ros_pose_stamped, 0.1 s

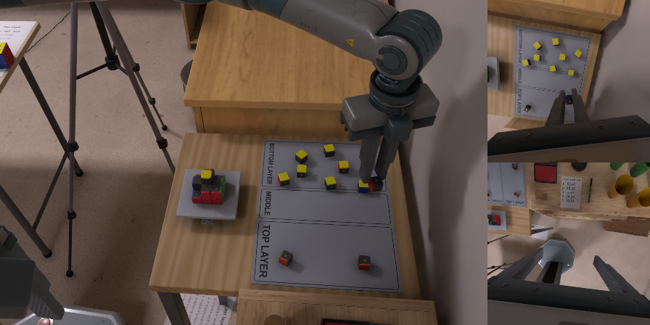R 422 -132 1196, 0 0 -100, 0 -100 0, 128. L 750 321 970, 0 0 -100, 93 37 0, 17. Base. Camera 648 -196 1603, -14 62 -77, 98 17 -5
right_pose: {position: {x: 0.4218, y: -0.1318, z: 1.1963}, orientation: {x: 1.000, y: 0.000, z: -0.001, w: 0.001}}
right_gripper: {position: 0.1280}
left_pose: {position: {x: 0.7497, y: 0.3207, z: 0.9705}, orientation: {x: 0.561, y: 0.828, z: 0.000, w: 0.002}}
left_gripper: {position: 0.0171}
base: {forward: 0.0000, left: 0.0000, turn_left: 0.000}

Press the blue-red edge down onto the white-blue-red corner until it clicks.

right_pose: {position: {x: 0.4220, y: -0.1318, z: 1.1963}, orientation: {x: 1.000, y: 0.000, z: -0.001, w: 0.001}}
left_pose: {position: {x: 0.7113, y: 0.3152, z: 0.9913}, orientation: {x: 0.498, y: 0.867, z: -0.001, w: 0.001}}
left_gripper: {position: 0.0093}
base: {forward: 0.0001, left: 0.0000, turn_left: 0.000}
